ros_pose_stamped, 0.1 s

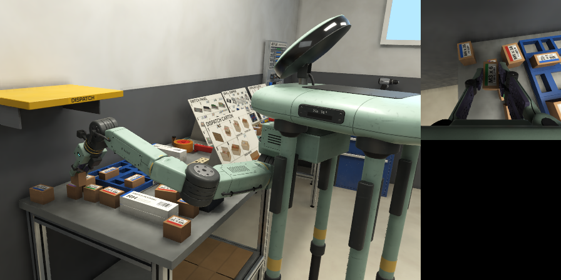R 718 491 122, 68 10 -73, 14 -99 0, 29. Base. Camera -405 926 553, 70 -67 -26, -68 -73 4
pose: {position: {x: 0.7182, y: 0.4910, z: 0.1217}, orientation: {x: -0.927, y: -0.065, z: -0.367, w: 0.028}}
gripper: {position: 0.0292}
base: {forward: 0.0000, left: 0.0000, turn_left: 0.000}

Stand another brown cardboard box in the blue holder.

pose: {position: {x: 0.7260, y: 0.4349, z: 0.1267}, orientation: {x: -0.925, y: -0.093, z: -0.366, w: 0.039}}
gripper: {position: 0.0205}
base: {forward: -0.0001, left: -0.0002, turn_left: 0.000}
